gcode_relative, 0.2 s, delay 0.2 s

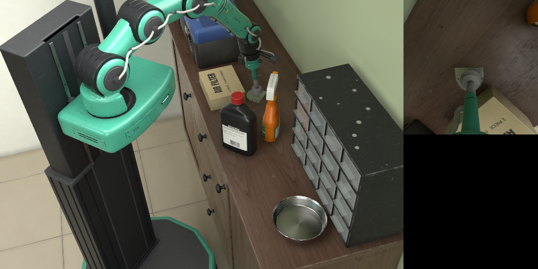R 212 557 33, 4 15 -99, 2 -99 -15, 40. Camera 833 -687 1185, -42 58 -70, 85 51 -8

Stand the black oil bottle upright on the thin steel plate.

G91 G1 X5.8 Y-23.5 Z38.9 A5.7 B-1.7 C-1.1 S40.0
